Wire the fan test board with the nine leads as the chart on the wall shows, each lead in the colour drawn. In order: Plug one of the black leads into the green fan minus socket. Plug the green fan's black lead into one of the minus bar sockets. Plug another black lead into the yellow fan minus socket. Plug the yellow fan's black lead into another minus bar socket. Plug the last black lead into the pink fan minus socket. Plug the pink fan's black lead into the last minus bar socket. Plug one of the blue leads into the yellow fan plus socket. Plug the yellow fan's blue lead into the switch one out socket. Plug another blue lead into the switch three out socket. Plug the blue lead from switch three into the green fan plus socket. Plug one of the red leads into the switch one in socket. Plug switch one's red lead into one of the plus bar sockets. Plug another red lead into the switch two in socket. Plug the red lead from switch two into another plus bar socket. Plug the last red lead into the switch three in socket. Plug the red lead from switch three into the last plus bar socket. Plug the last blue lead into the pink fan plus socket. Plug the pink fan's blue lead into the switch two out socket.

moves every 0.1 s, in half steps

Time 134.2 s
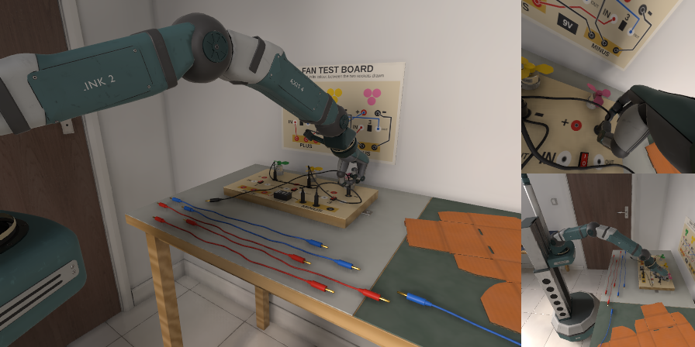C518 R561577455494599514587498549000t518536605i519554608m507544563e479491379

R498536498
R498536498
hold
R498536500
R498536498
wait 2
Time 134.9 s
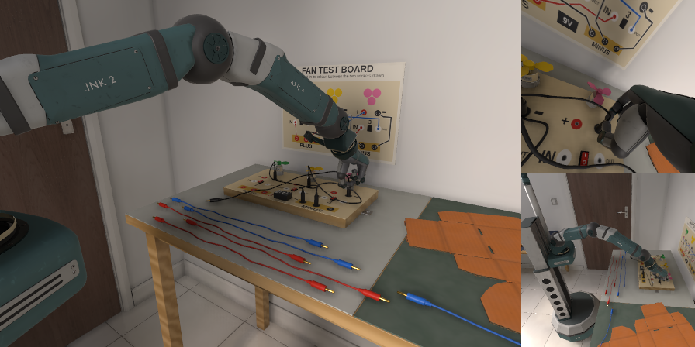C518 R561578455494599513587498549000t518536605i519554607m507544563e480492379

R498516500498500502500t503523487i505480486m500500501
R500500500500500500500t502512495i502491494m500500505
R500500500t500499500i499506499m500499506
Rt500492502i499511500m500498507
R502498498t500490502i498513500m499500507
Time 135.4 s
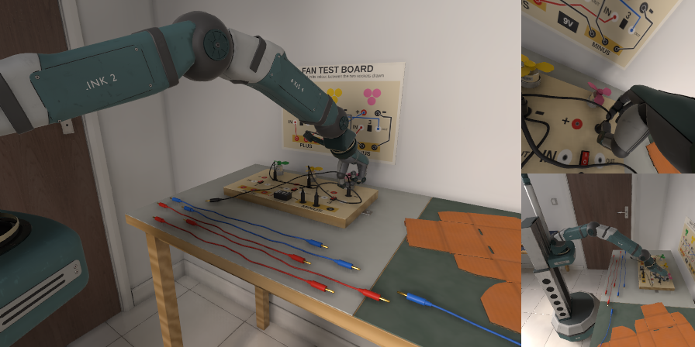C518 R561578455494599513587498549000t517535606i518558607m507543569e479490378

R504492496i499508501
R509478488500502500500t500498499m500501504
R509462482i500499500
R501442478500502500500i500499500m500500501
R485428479500500500500
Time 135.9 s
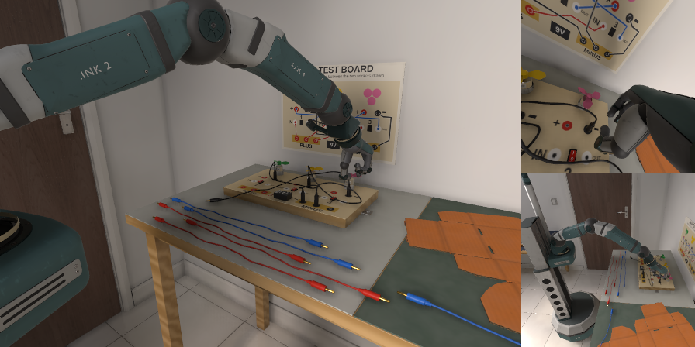C518 R562571451495599513588498548011t517528607i517565608m506544574e478484376

R454430490498494498500
R424444505496486498500
R403462516494480498500
R395478519494478498500
R391494521494476496500
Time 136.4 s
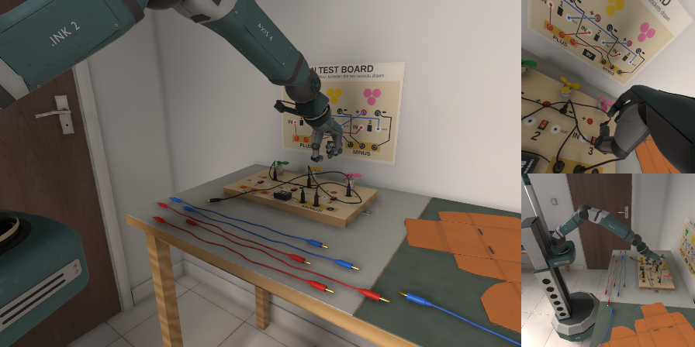C518 R540557453496599509580497560011t517529606i517565608m506543574e467465373

R389504521492474496500
R389508521492474496500
R391506521494474496500
R391506521494474496500
R389506521494472496500
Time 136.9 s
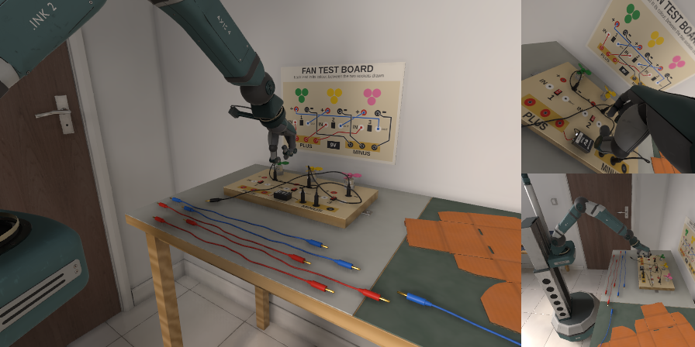C518 R515559457499600504565498576011t517529606i517565608m506543574e455456374

R389508523494472496500
R389508521494472496500
R387506521494470494500
R387508521494470494500
R391514521496470494500
